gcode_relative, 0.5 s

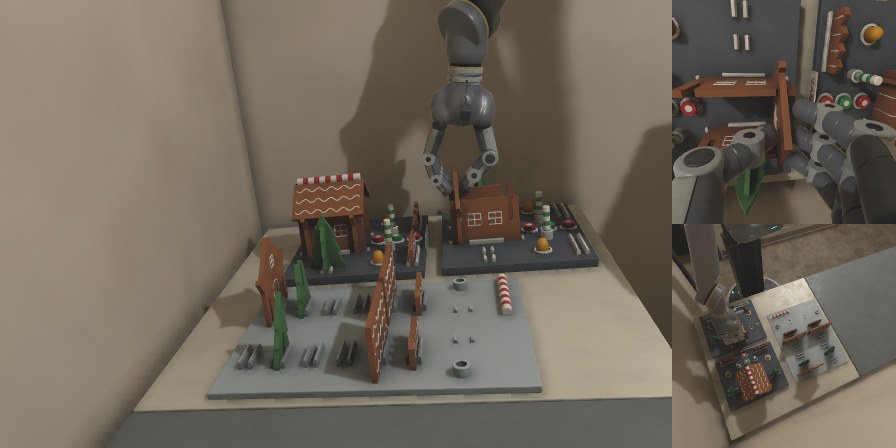R 525 -326 125, 15 -1 -99, 98 -13 15, 12, tips 0 -19 175, 30 17 178, 0 17 178, -30 16 178. Base. Camera 650 856 446, 9 -95 -30, -99 -5 -13

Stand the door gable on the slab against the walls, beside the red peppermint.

G91 G1 X13.4 Y10.4 Z57.7 A0.0 B0.0 C0.0 S12.4
